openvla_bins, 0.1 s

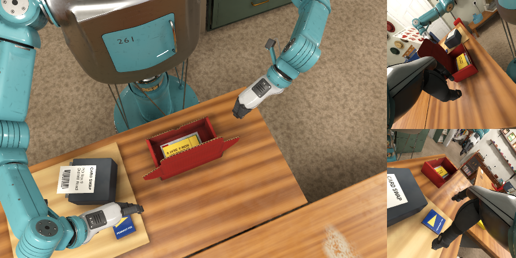R -203 229 794, 0 37 93, 90 -40 16, 96, tips 16 -20 119, 21 106 124, 5 114 121. L 144 -52 878, -7 41 91, 80 -52 30, 18, tips 15 -24 124, 15 -70 125, 6 -44 74. Base. Camera 930, -1 -37 -93

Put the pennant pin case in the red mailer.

128 130 132 128 128 128 249 128 129 128 128 126 128 128 126 128 128 128 128 128 128 128 47 128 128 128 128 128 128 128 128 128 128 128 128
